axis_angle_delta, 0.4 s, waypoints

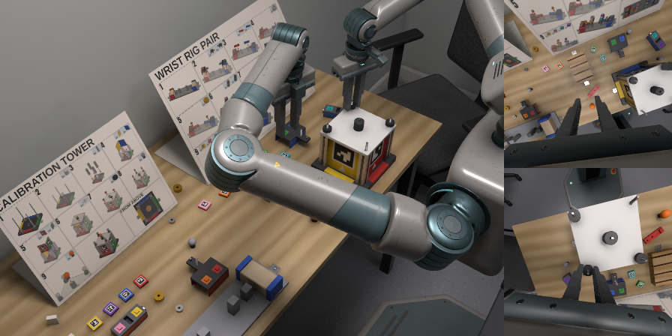R 520 -183 160, 0 0 -100, 37 93 0, 23. L 541 101 258, 0 0 -100, -24 -97 0, 34. Base. Camera -118 1027 1275, 45 -54 -71, -78 -62 -3

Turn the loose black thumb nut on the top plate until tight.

right position: 0.1 0.0 0.0; rotation: -0.01 0.00 -1.00 59.3; gripper: 1.3
left position: 0.0 0.0 0.0
base: 0.0 0.0 0.0
